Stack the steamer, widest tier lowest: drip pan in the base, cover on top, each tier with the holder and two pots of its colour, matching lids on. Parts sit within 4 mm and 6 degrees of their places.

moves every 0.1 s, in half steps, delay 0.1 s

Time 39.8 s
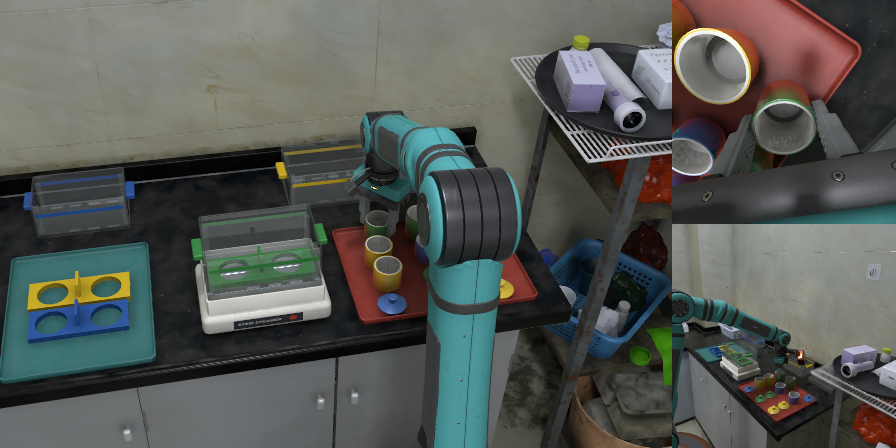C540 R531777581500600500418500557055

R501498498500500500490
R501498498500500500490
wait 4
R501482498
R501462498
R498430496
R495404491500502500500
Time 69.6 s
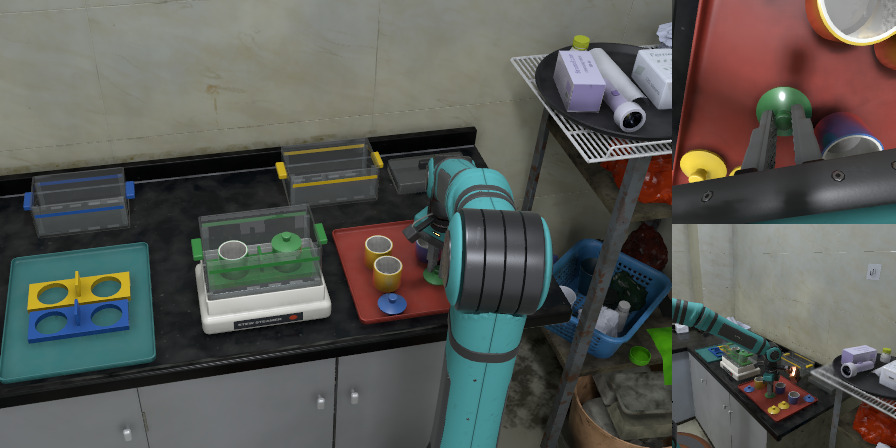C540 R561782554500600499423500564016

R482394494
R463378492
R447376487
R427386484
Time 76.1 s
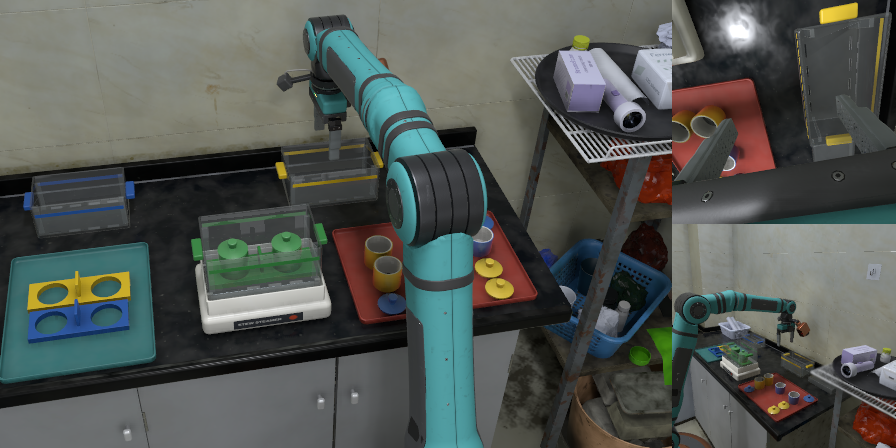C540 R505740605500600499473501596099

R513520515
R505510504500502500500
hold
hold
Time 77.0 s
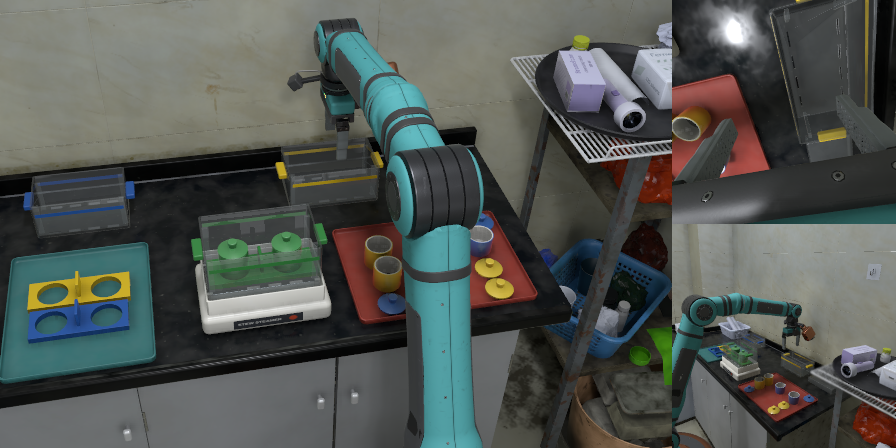C540 R508745610500600500477500597098

R504580505500500500460
R503586502502500501473
R503584500
R502574497
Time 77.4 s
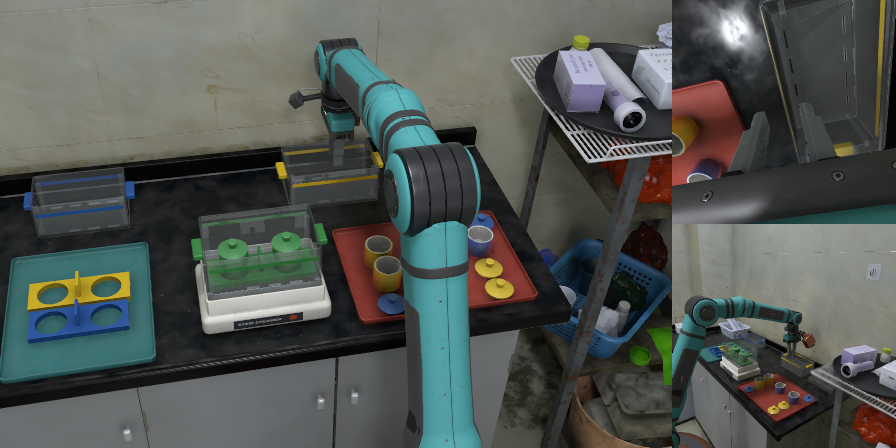C540 R508758612500600499477501597032

R501564496
R500552497
R501542498
R501528498
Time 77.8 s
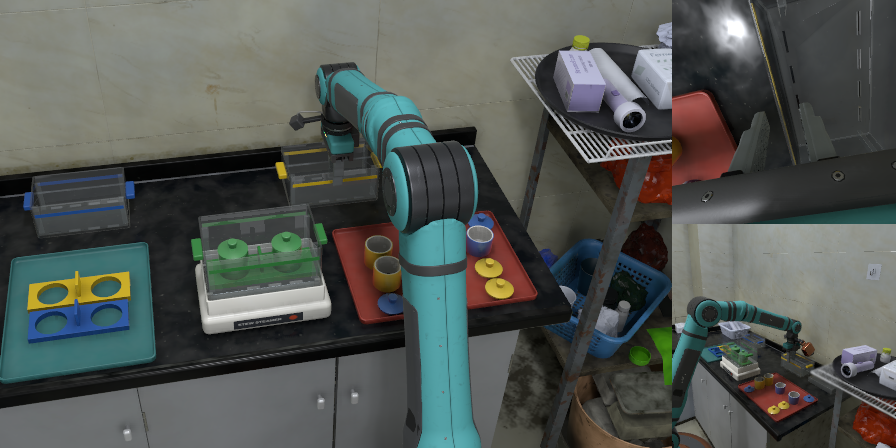C540 R509770611499600500477500597032

R501518498
hold
R501502498
hold
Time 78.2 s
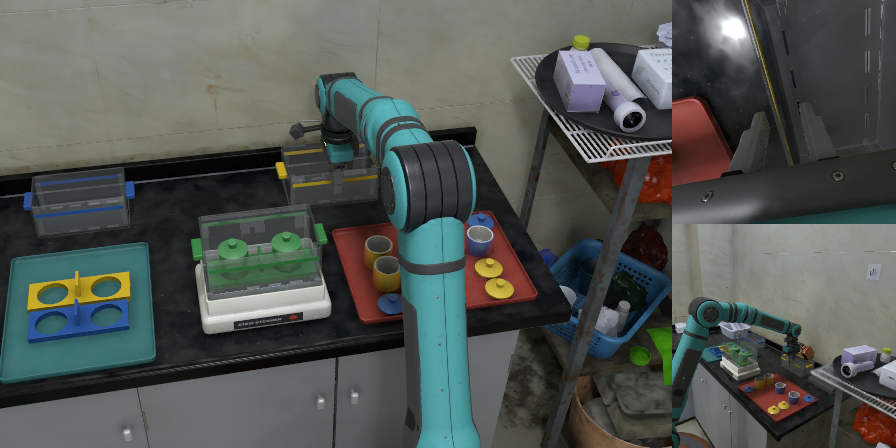C540 R509775612499600500477500597032

R501498498500500500468
hold
R501496498
hold
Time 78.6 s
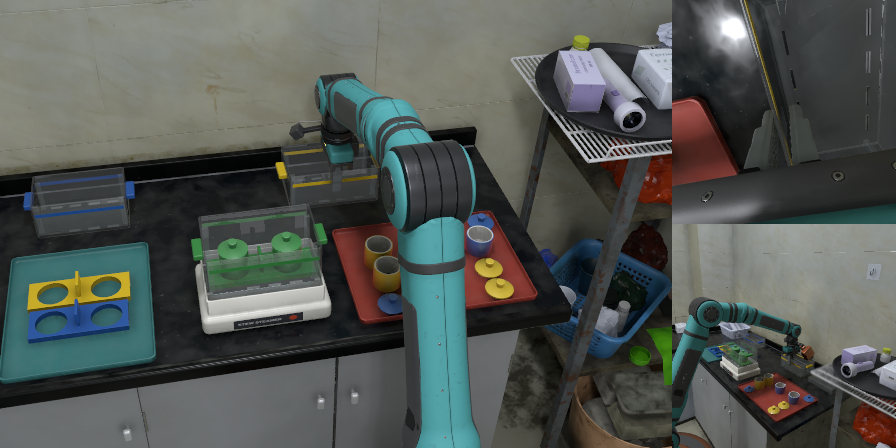C540 R509775612499600500477500597003

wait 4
R502494497
hold
hold
R501478498
R501458496
R497426485
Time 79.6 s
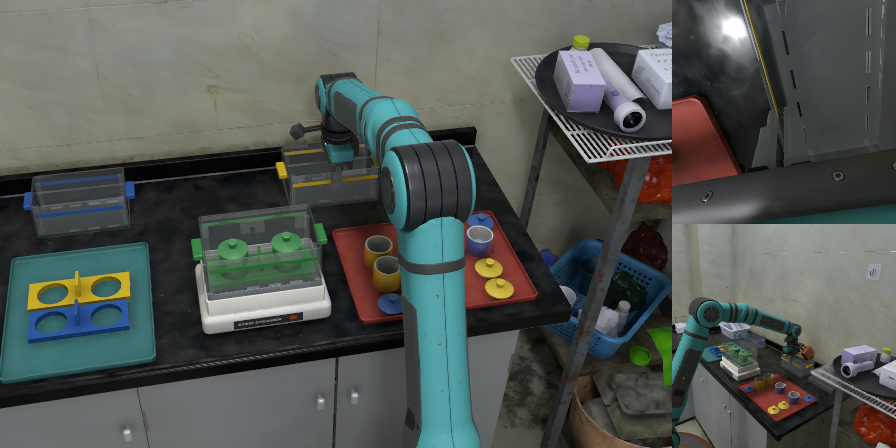C540 R509774611499600499477501597003

R492402471
R484390452
R478390433
R472398418
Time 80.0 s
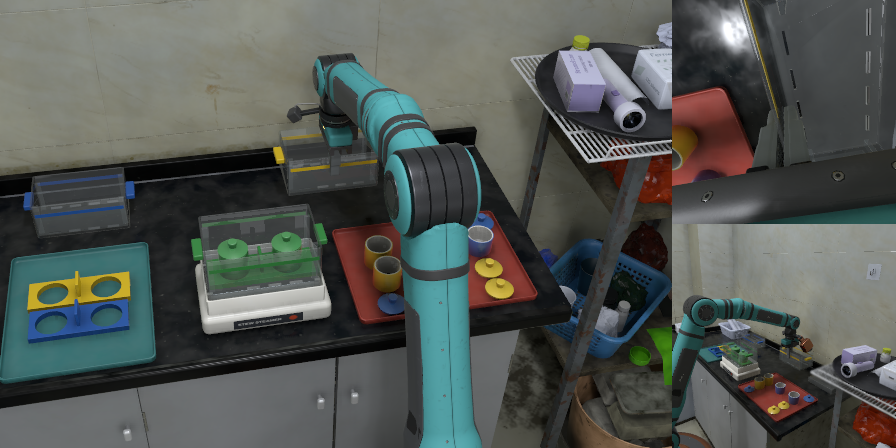C540 R507760607500600500477500597003

R468406407
R465416398
R463424394
R463430388
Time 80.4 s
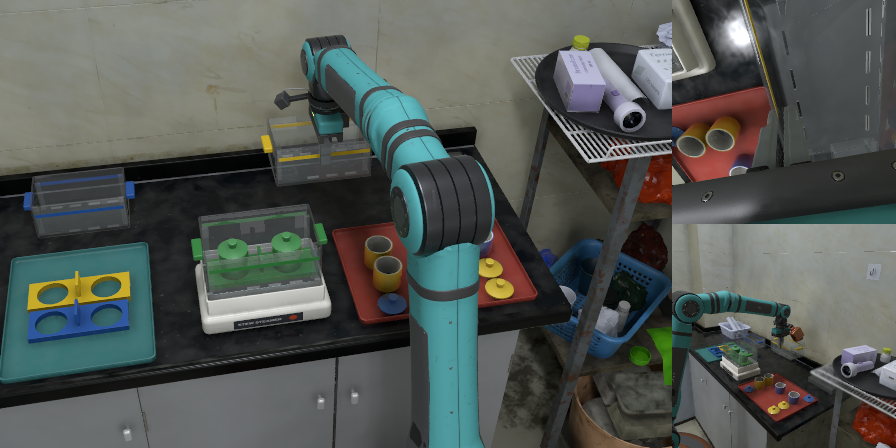C540 R502744592500600500477500597003

R461434387
R461438384
R461440384
R461442384
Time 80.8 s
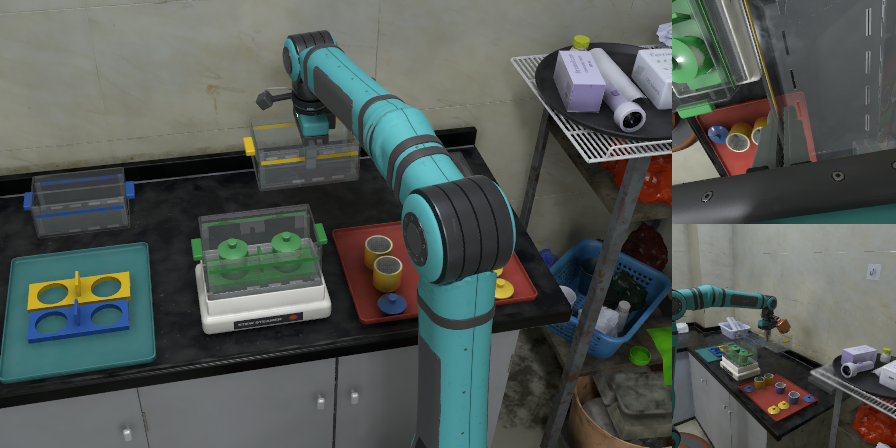C540 R495733573500600500477500597003

R459444383
R460446381
R459450380
R458460377
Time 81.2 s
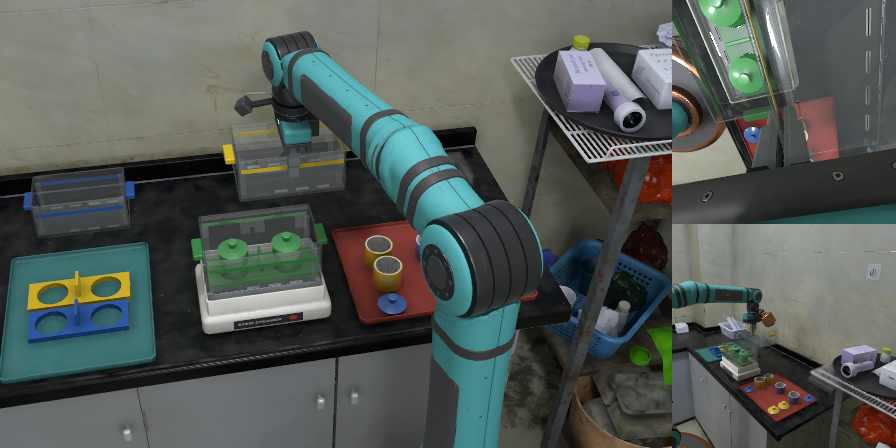C540 R488724553500600500477500597003

R458474377
R461502387
R466530403
R477548435
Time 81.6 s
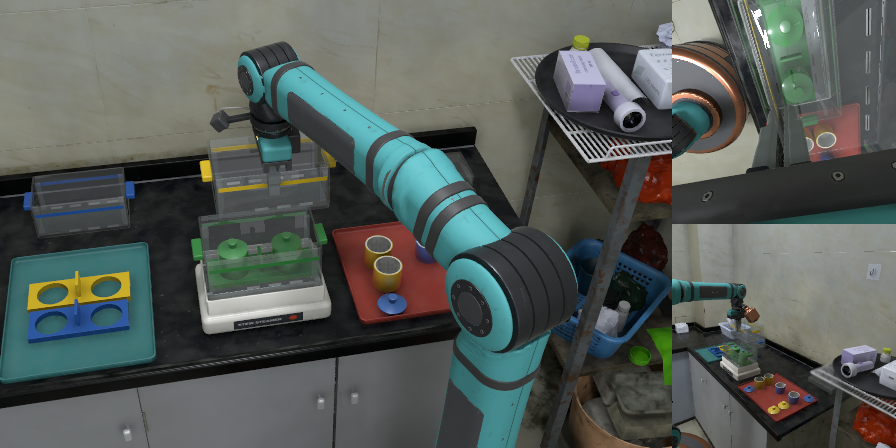C540 R481719532500600500477500597003

R490550464
R497534485
hold
hold
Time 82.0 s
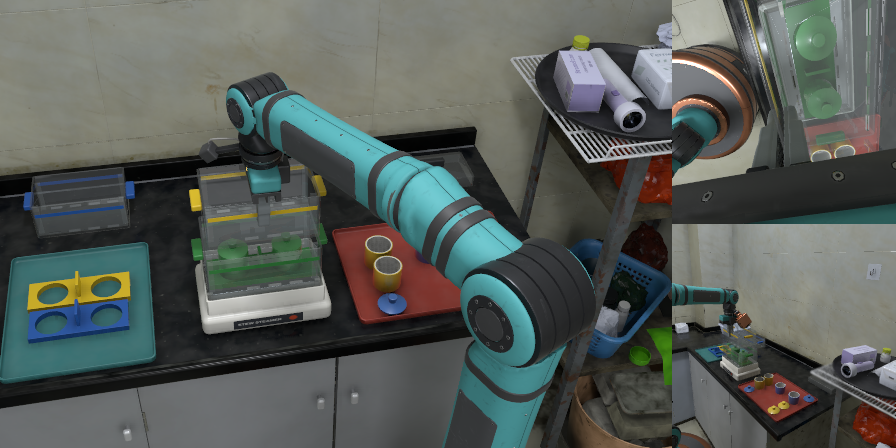C540 R478728524499600499477501597003

hold
hold
R501508498
R501518498
R501526498503500500500
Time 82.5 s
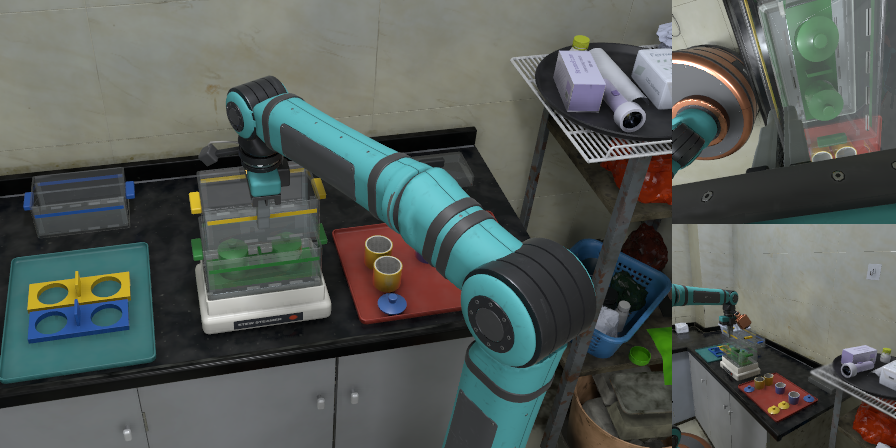C540 R478729523499600499477500597003

R500524500
R501518498
R501514498
hold
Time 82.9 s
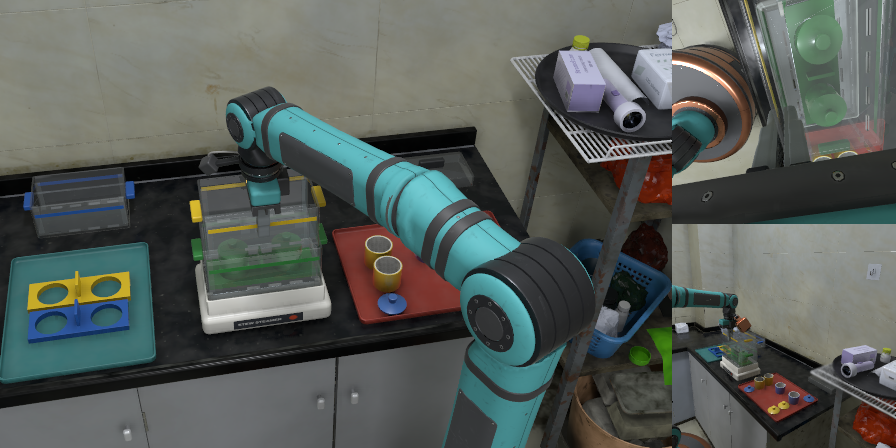C540 R478733524500600500477500597003

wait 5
R501498498
hold
hold
R501500498500500500515
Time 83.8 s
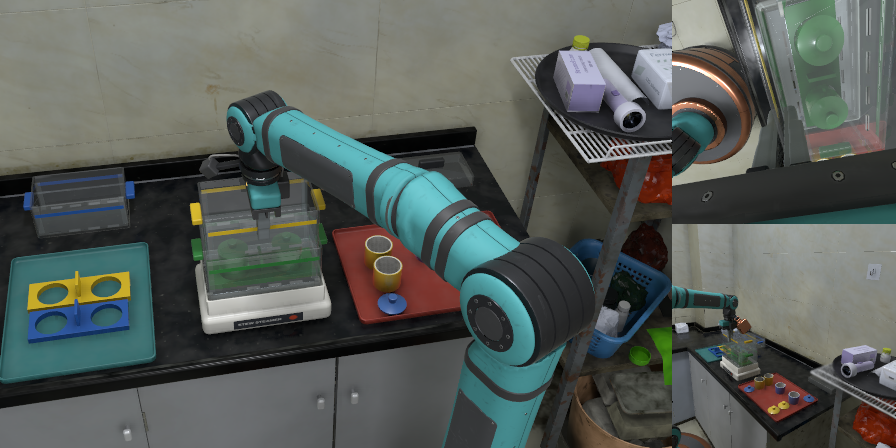C540 R478735524499600500477500597003

hold
hold
hold
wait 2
R502476497
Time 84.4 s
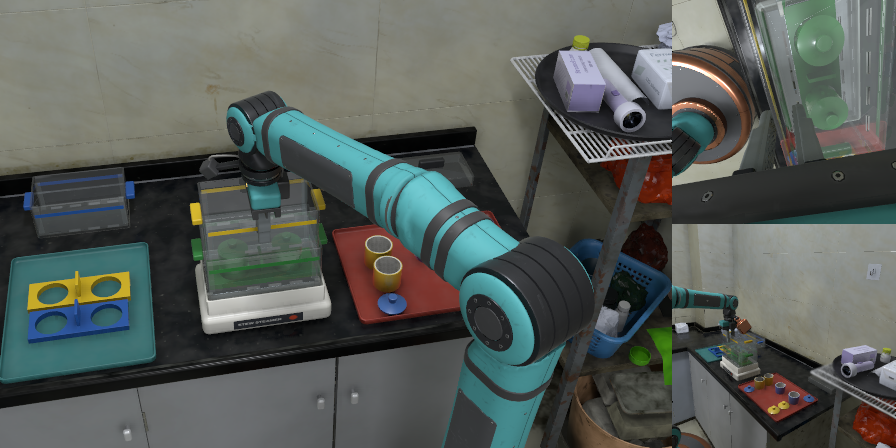C540 R477735524499600500477500597018

R502450497
R502414497
R496392495500496500514
R472390484500486500500
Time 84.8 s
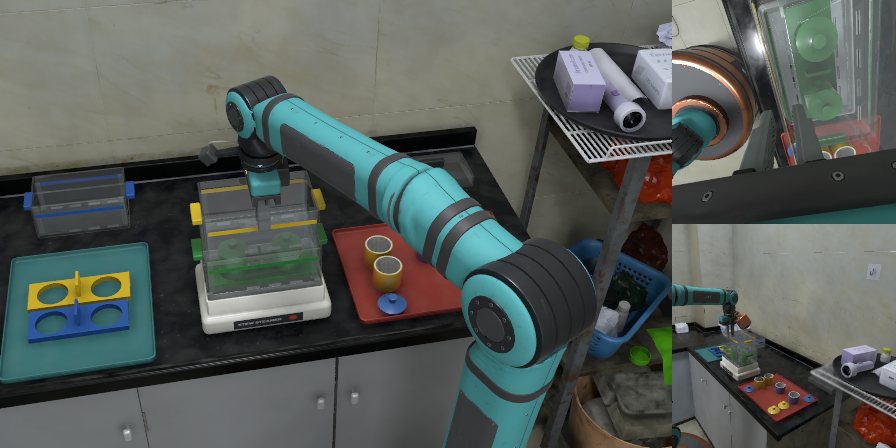C540 R478726524499600500477500597018

R443408469500474500500
R419450458500462500500
R404492454500456500500
R399526458500452500500
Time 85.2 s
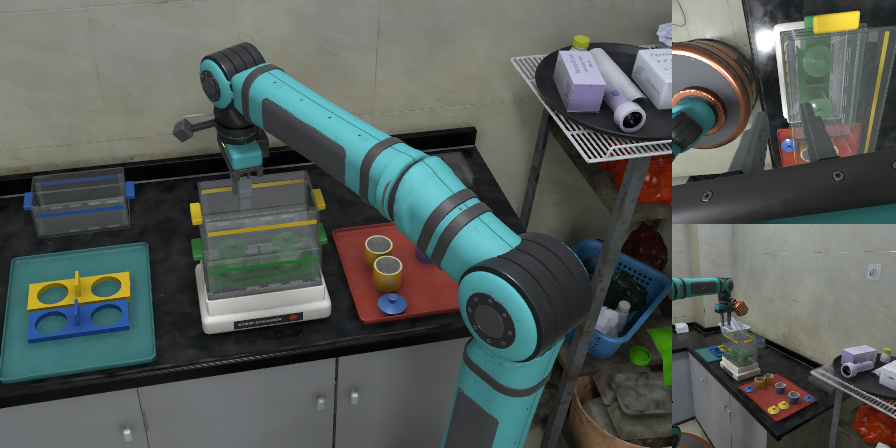C540 R468712519500600500462500592032

R398544465500452500500
R399556470499452502500
R401562477499452502500
R402564483499452502500
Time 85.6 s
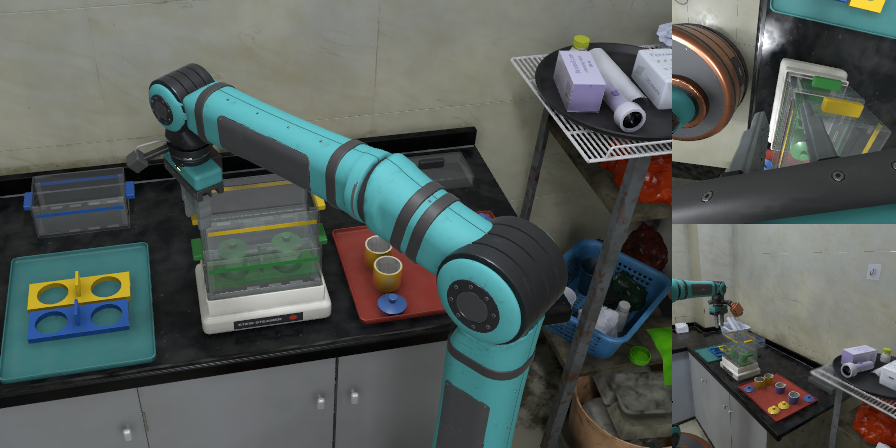C540 R450720513500600500437500578032

R402566490500452500500
R403566498502452501500
R405566505500452503500
R406564514500452503500
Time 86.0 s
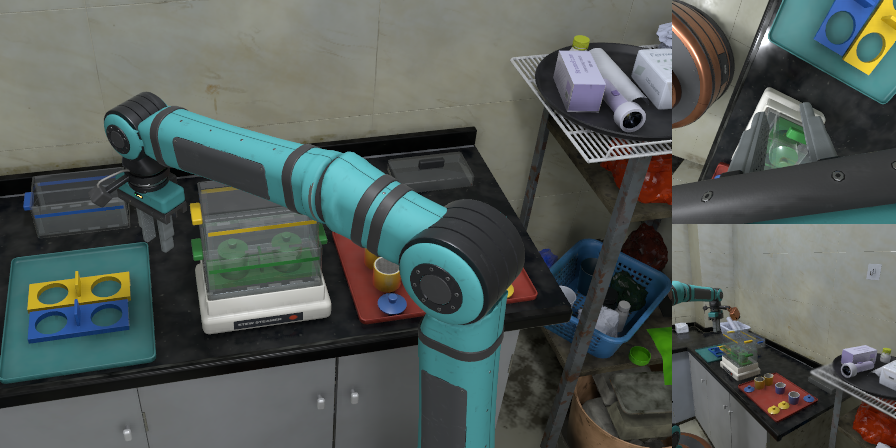C540 R433732512501600500417500556032

R407564519499452502500
R406564526500452500500
R409564533500452500500
R410564539500452503500
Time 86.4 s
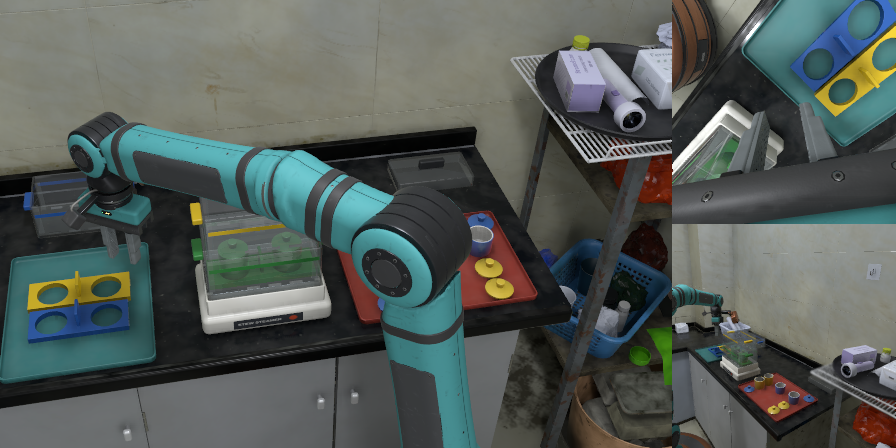C540 R416743516501600500404501529032

R410564545500452503500
R410564555500452503500
R412564561502454501500
R418566563502456501500
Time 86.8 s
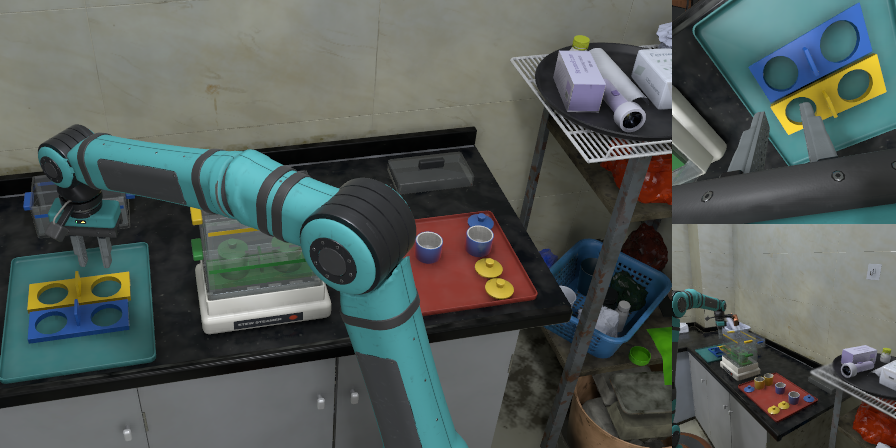C540 R400755524500600500400500500032

R429566559502462501500
R451560543502472501500
R472548526500484500500
R488528509
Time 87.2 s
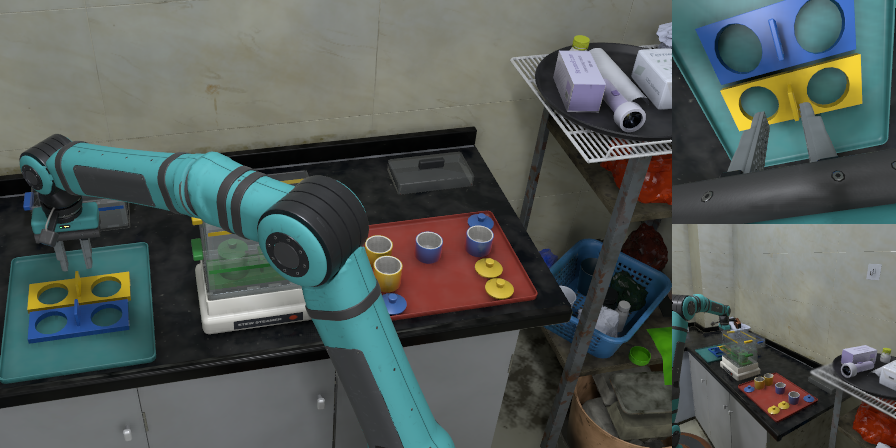C540 R389766534500600500402500479032

hold
R501502498500500503500
hold
hold
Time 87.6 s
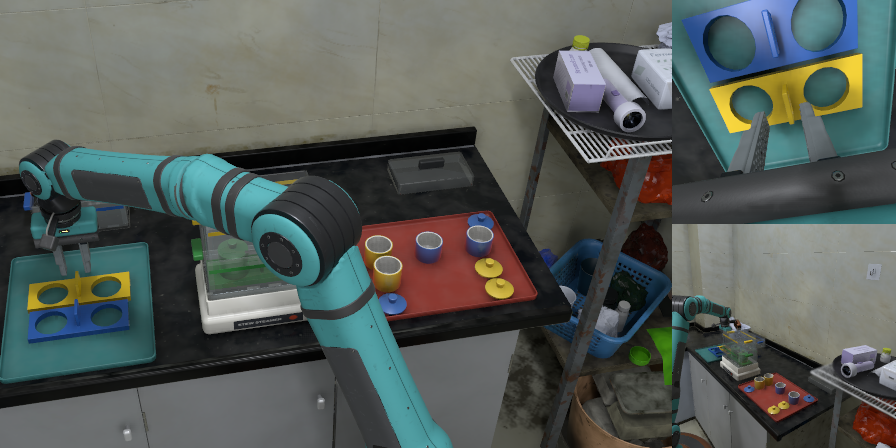C540 R388769535500600500403500477032

hold
R496508502
R491522505
R491536505
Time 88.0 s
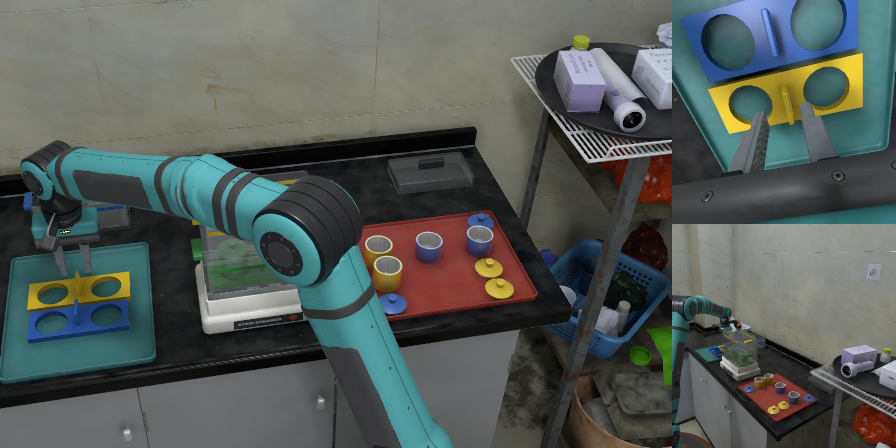C540 R387770535499600500403499477032

R496544502
R501542498
R501534498
R501524498
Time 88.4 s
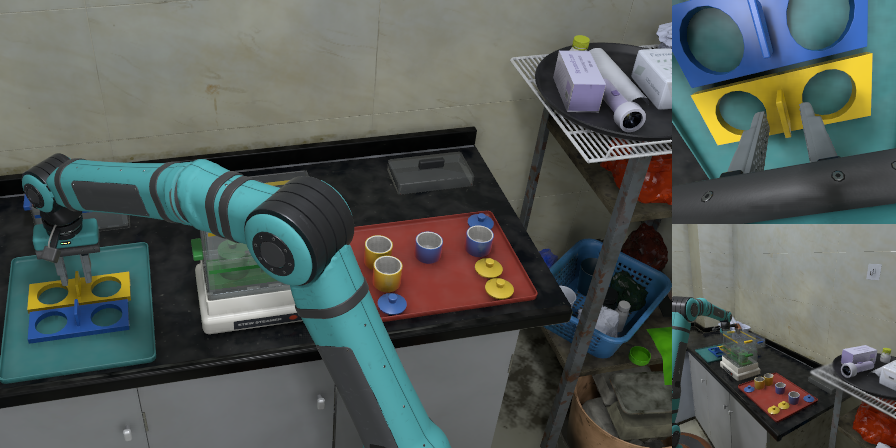C540 R386778536500600500403500477032

R501516498
hold
R501502498
hold
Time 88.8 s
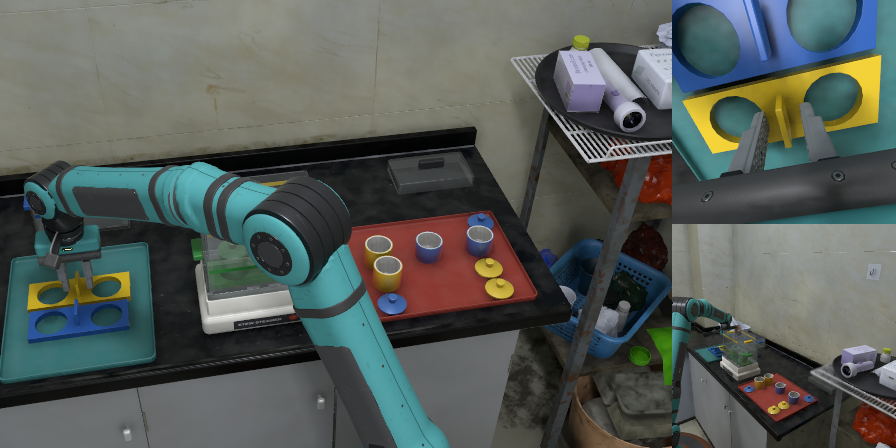C540 R386781536499600500403499477032

R501498498500500500468
hold
hold
hold
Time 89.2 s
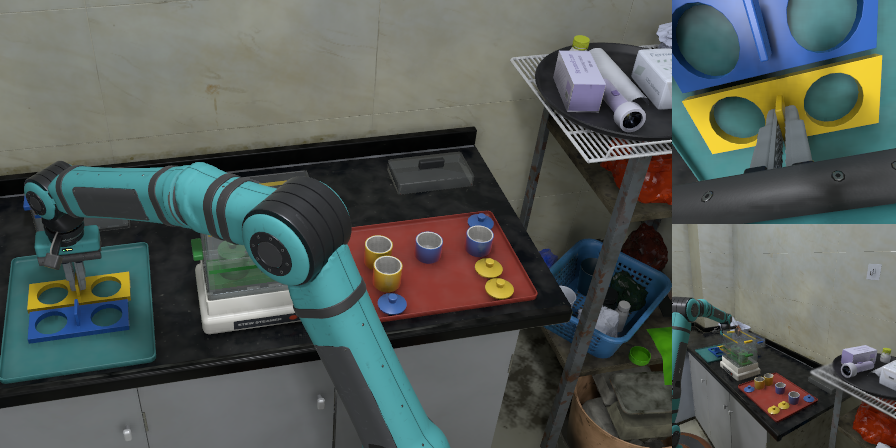C540 R386781536500600500403500477005

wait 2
R501478498
R502454497
R504418498
R508390499
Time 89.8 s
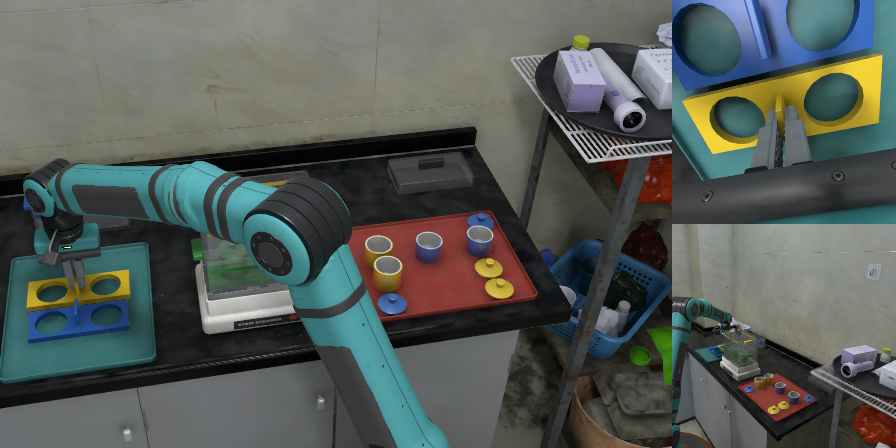C540 R386779536500600500403500477005

R513372500
R521366499
R528364499
R538362499
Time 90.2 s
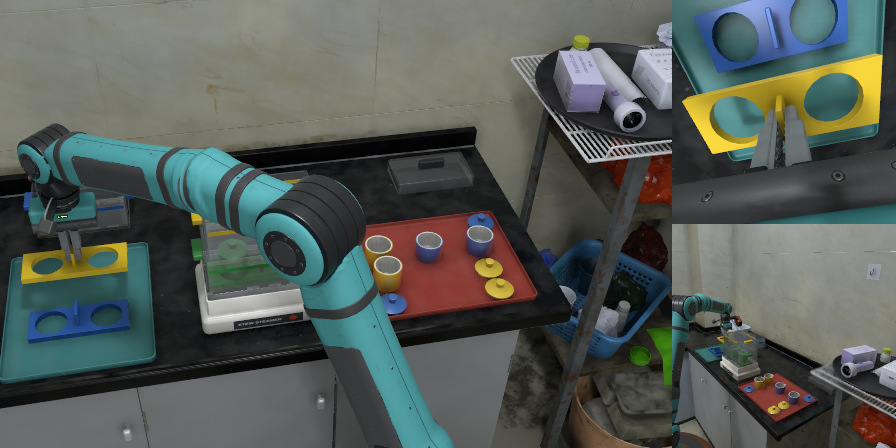C540 R388759536499600500403499477005

R550368501
R561374499
R573382500
R586390500
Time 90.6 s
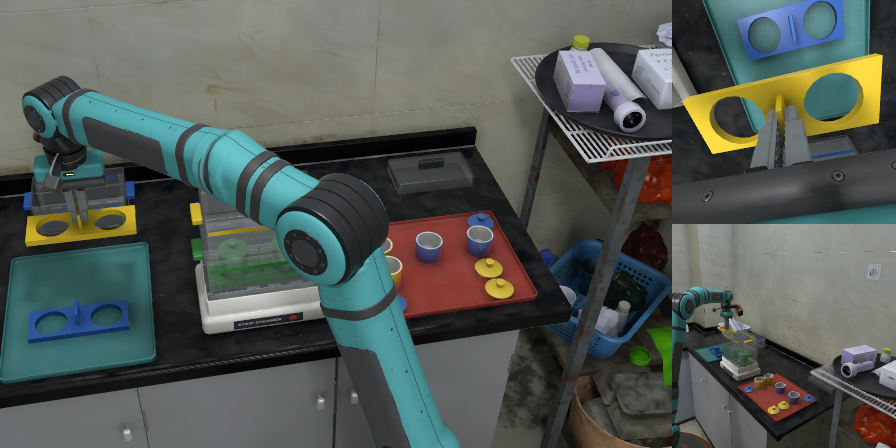C540 R396736536499600500403499477005

R600402501
R610414501
R618430500495500496500
R627442499490500497500
